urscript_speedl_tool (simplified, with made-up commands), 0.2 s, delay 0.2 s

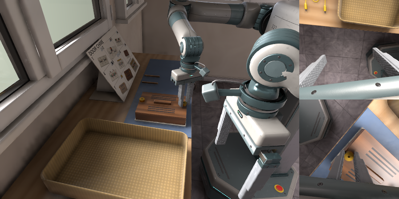R 152 520 670, 0 100 0, -93 0 -37, 25. L 185 377 258, 0 100 0, -6 0 100, 128. Base. Camera 1351, 0 60 80, 100 0 0

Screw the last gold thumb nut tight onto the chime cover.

right: speedl(in_tool([-0.003, 0.005, 0.000, 0.01, 0.00, 2.03]), a=5)
right: rq_move(255)
left: speedl(in_tool([0.000, 0.000, 0.000, 0.00, 0.00, 0.00]), a=5)
left: rq_move(0)
set_base([0.000, 0.000, 0.00])
